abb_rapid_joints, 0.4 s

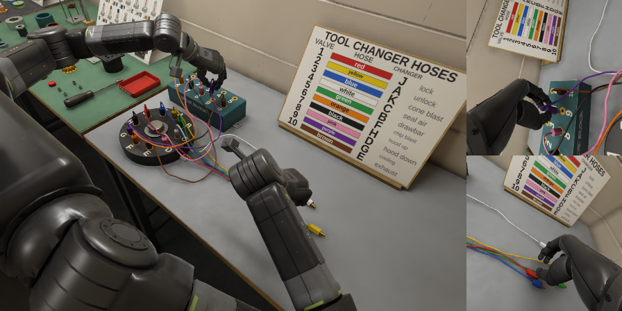R joints 36 59 -41 138 35 -95 73, 383 -247 81, 1 4 -100, 97 -25 0, 15, tips 15 31 124, 24 62 126, 6 62 125, -10 40 66, -22 39 59. L joints 79 39 -75 95 57 -63 5, 583 144 131, 26 23 -94, -68 73 -1, 7, tips 15 -34 124, 25 -57 126, 6 -55 125, -10 -43 56, -22 -42 51. Torso joints 314. Base. Camera 17 -406 645, 53 43 -73, 64 -77 0
T_ROB_R: MoveAbsJ [36.2,59.4,-41.5,138.0,34.9,-94.7,72.9], vmax, fine, tool0;
T_ROB_R: g_MoveTo 15.5;
T_ROB_R: Set_thumb [15.1,31.5,124.4];
T_ROB_R: Set_index [23.9,62.2,125.6];
T_ROB_R: Set_middle [6.2,61.7,125.3];
T_ROB_R: Set_ring [-9.6,39.9,66.1];
T_ROB_R: Set_little [-21.6,39.1,59.5];
T_ROB_L: MoveAbsJ [78.7,39.3,-74.6,95.3,57.4,-62.6,4.6], vmax, fine, tool0;
T_ROB_L: g_MoveTo 6.8;
T_ROB_L: Set_thumb [14.6,-34.1,123.7];
T_ROB_L: Set_index [25.3,-57.1,126.1];
T_ROB_L: Set_middle [5.7,-54.8,125.2];
T_ROB_L: Set_ring [-10.0,-43.2,55.7];
T_ROB_L: Set_little [-21.9,-42.1,50.8];
Set_torso [314.3];
Set_base [0.0,0.0,0.0];

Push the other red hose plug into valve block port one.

T_ROB_R: MoveAbsJ [33.9,59.6,-44.0,137.4,30.8,-93.7,71.7], vmax, fine, tool0;
T_ROB_R: g_MoveTo 15.4;
T_ROB_R: Set_thumb [14.9,31.6,124.0];
T_ROB_R: Set_index [23.7,62.3,125.4];
T_ROB_R: Set_middle [6.4,61.5,125.0];
T_ROB_R: Set_ring [-9.7,40.0,65.8];
T_ROB_R: Set_little [-21.4,39.2,59.1];
T_ROB_L: MoveAbsJ [78.0,39.4,-74.8,95.3,56.8,-62.0,4.7], vmax, fine, tool0;
T_ROB_L: g_MoveTo 0.0;
T_ROB_L: Set_thumb [18.5,-44.5,120.6];
T_ROB_L: Set_index [22.3,-46.4,122.2];
T_ROB_L: Set_middle [5.7,-54.0,125.0];
T_ROB_L: Set_ring [-10.1,-43.5,55.6];
T_ROB_L: Set_little [-21.4,-41.7,51.2];
